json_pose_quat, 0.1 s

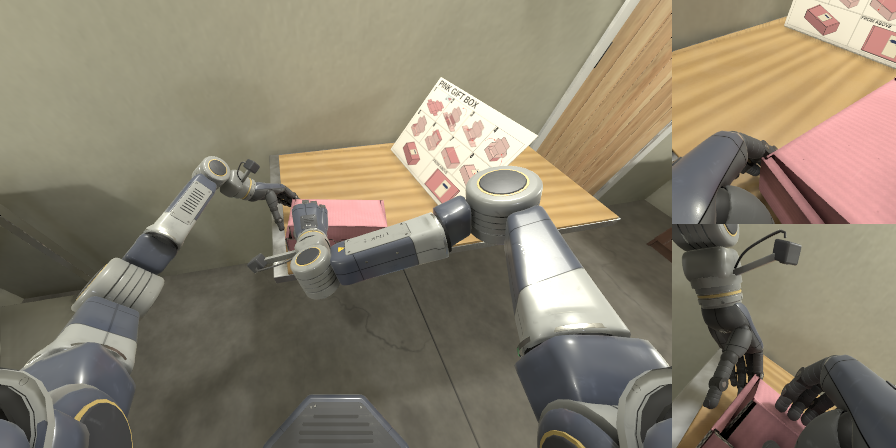R 522 81 884, 51 9 -86, 85 13 51, 28, tips 17 28 122, 21 72 124, 4 71 123, -12 74 122, -28 76 109. L 615 129 826, -38 -55 -75, -90 39 17, 96, tips 15 12 123, 21 -106 124, 4 -106 125, -13 -107 122, -28 -104 102. Base. Head 0 49. Camera 112 1 1364, 66 0 -75, 0 -100 0
{"right": {"position": [0.522, 0.081, 0.884], "rotation": [0.171, 0.625, 0.733, 0.205], "gripper": 0.028, "thumb": [0.017, 0.028, 0.122], "index": [0.021, 0.072, 0.124], "middle": [0.004, 0.071, 0.123], "ring": [-0.012, 0.074, 0.122], "little": [-0.028, 0.076, 0.109]}, "left": {"position": [0.615, 0.129, 0.826], "rotation": [0.334, 0.537, -0.765, 0.122], "gripper": 0.096, "thumb": [0.015, 0.012, 0.123], "index": [0.021, -0.106, 0.124], "middle": [0.004, -0.106, 0.125], "ring": [-0.013, -0.107, 0.122], "little": [-0.028, -0.104, 0.102]}, "base": [0.000, 0.000, 0.000], "head": [-0.001, 0.852]}

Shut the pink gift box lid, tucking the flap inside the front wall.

{"right": {"position": [0.523, 0.080, 0.883], "rotation": [0.171, 0.627, 0.733, 0.199], "gripper": 0.012, "thumb": [0.016, 0.037, 0.120], "index": [0.021, 0.070, 0.125], "middle": [0.004, 0.069, 0.122]}}
